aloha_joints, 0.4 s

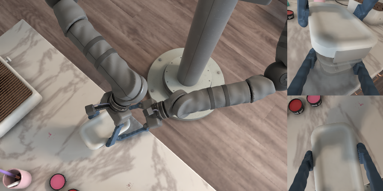R joints 81 45 -95 100 -160 103 70, 618 -307 893, 37 -34 -87, -68 -74 0, 100. L joints 53 3 -85 70 -147 16 15, 578 -268 822, 40 -83 -39, -90 -44 1, 82. Camera 794 -124 1818, -33 -7 -94, -23 97 1
[0.917, 0.054, -1.480, 1.219, -2.573, 0.278, 0.255, 0.66, 1.421, 0.783, -1.661, 1.743, -2.791, 1.801, 1.224, 0.81]

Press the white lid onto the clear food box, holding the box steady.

[0.917, 0.054, -1.479, 1.220, -2.573, 0.278, 0.255, 0.60, 1.417, 0.799, -1.691, 1.783, -2.827, 1.766, 1.307, 0.73]
